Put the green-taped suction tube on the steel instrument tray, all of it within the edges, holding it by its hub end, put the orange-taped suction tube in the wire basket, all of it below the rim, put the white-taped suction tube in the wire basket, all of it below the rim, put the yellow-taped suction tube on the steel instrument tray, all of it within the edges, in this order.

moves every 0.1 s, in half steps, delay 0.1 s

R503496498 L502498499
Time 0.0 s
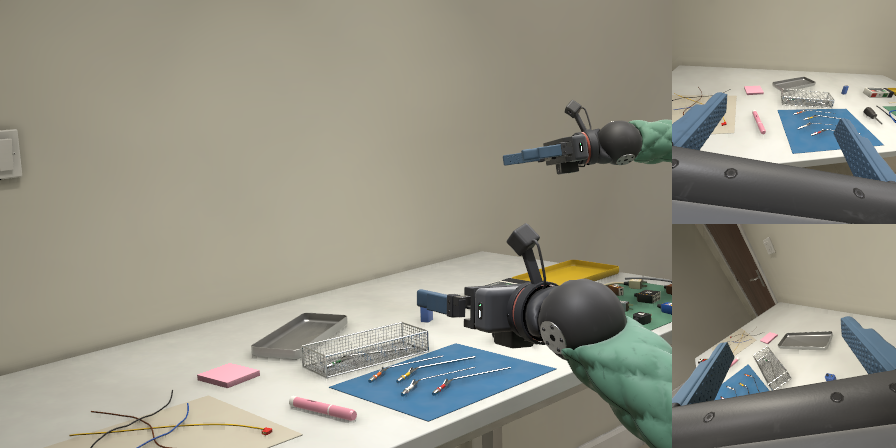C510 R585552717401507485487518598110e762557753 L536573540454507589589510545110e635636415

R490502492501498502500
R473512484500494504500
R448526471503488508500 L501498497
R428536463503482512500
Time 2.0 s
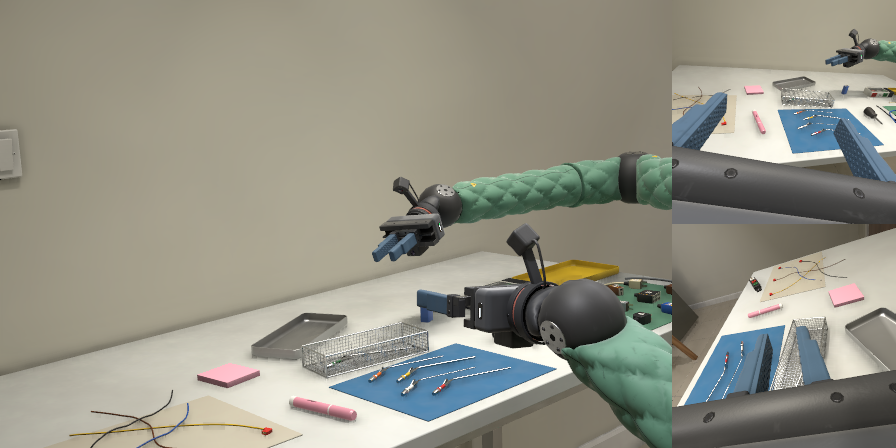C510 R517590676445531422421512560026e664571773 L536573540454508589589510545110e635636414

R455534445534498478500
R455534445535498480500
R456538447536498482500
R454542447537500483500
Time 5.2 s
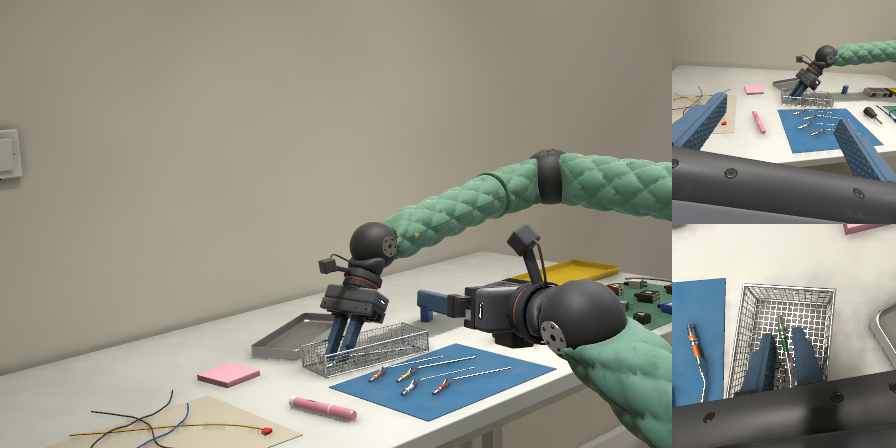C510 R494628651464582456423500564008e613566752 L536573540454508589589510545110e636635414

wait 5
R502496496
hold
hold
hold
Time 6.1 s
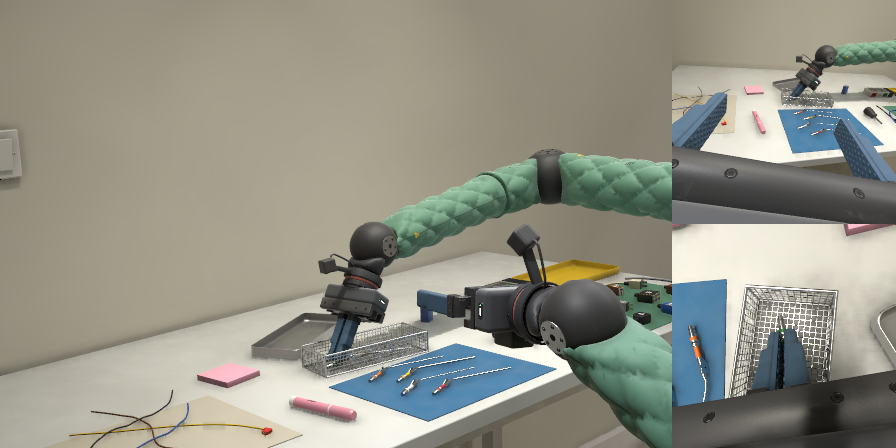C510 R494628650464582456423500564004e613565752 L536573540454508589589510545110e635635414

R502474499
R499450503500498500500
R490428514500494500500
R478424529500488500500
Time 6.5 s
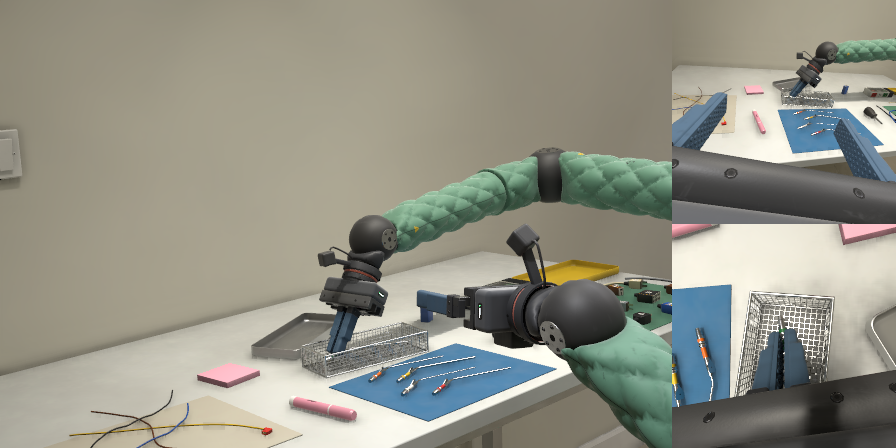C510 R494623651464582456423500564004e613564752 L536573540454508589589510545110e635635414

R458442553500480500500
R444476572500474500500
R436504582500470500500e465516475
R436516582500468500500
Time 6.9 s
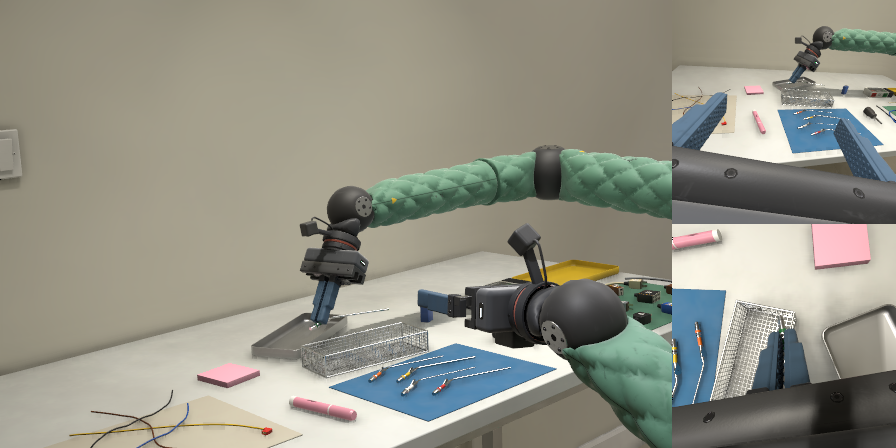C510 R486613661470582451415500553004e612564751 L536573540454508589589510545110e635635414

R437520579501468502500
R441524574501472502500 L503496498
R455524560501480502500
R469522541501488502500
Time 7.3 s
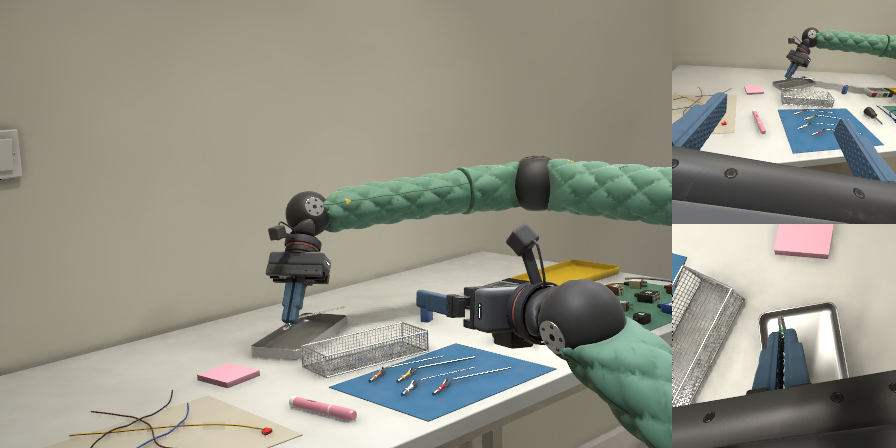C510 R472618678482582445405500532004e604568745 L536573540454508589589510545110e635636414

R486510519
R497502507
hold
hold
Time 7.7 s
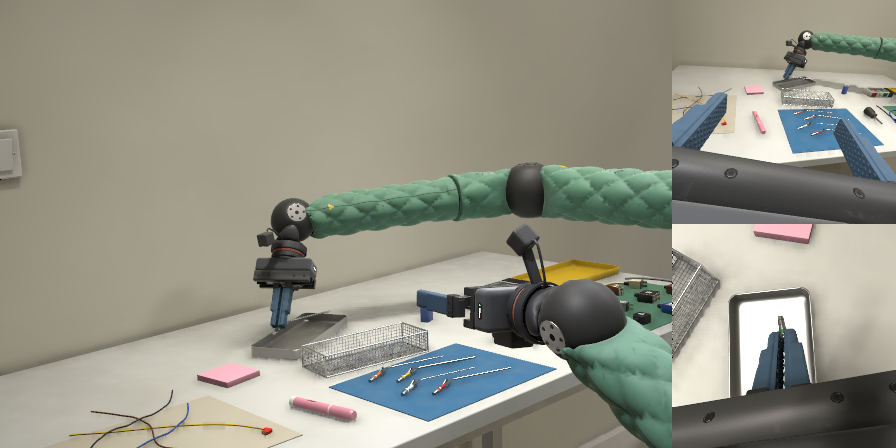C510 R468621684484582445404500527004e601570743 L536573540454508589589510545110e635636414

hold
hold
R502512499
R502526499
R502532499
